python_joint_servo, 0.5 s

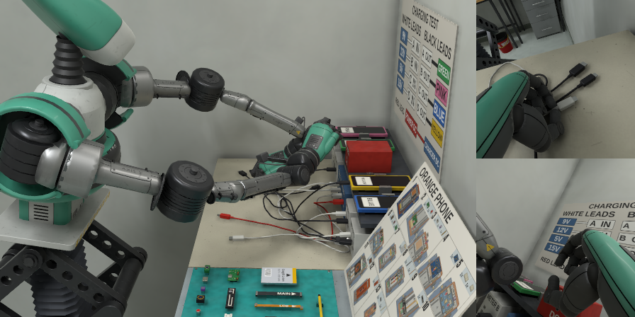R joints 74 -10 -83 43 -132 -24 -156, 615 299 188, 39 83 -40, 27 31 91, 7, tips 17 31 106, 18 63 107, 6 43 74, -10 40 66, -21 39 60. L joints 89 42 -111 50 -83 110 25, 453 450 -3, -13 36 -92, 98 20 -6, 0, tips 18 -43 107, 18 -61 107, 7 -44 74, -10 -40 66, -21 -39 59. Torso joints 230. Base. Camera 503 -1185 714, -8 93 -36, 100 8 -2
right.servo_j([1.297, -0.171, -1.449, 0.749, -2.302, -0.427, -2.725])
right.gripper.move(0.007)
right.move_thumb(0.017, 0.031, 0.106)
right.move_index(0.018, 0.063, 0.107)
right.move_middle(0.006, 0.043, 0.074)
right.move_ring(-0.010, 0.040, 0.066)
right.move_little(-0.021, 0.039, 0.060)
left.servo_j([1.548, 0.728, -1.930, 0.874, -1.443, 1.923, 0.443])
left.gripper.move(0.000)
left.move_thumb(0.018, -0.043, 0.107)
left.move_index(0.018, -0.061, 0.107)
left.move_middle(0.007, -0.044, 0.074)
left.move_ring(-0.010, -0.040, 0.066)
left.move_little(-0.021, -0.039, 0.059)
torso.move(0.230)
base.move(0.000, 0.000, 0.000)

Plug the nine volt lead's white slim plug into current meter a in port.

right.servo_j([1.298, -0.173, -1.451, 0.744, -2.303, -0.428, -2.722])
right.move_index(0.017, 0.062, 0.108)
right.move_middle(0.006, 0.043, 0.075)
left.servo_j([1.545, 0.727, -1.930, 0.872, -1.443, 1.918, 0.442])
left.move_thumb(0.021, -0.062, 0.092)
left.move_index(0.022, -0.043, 0.096)
left.move_middle(0.007, -0.044, 0.071)
left.move_ring(-0.010, -0.040, 0.063)
left.move_little(-0.021, -0.039, 0.056)
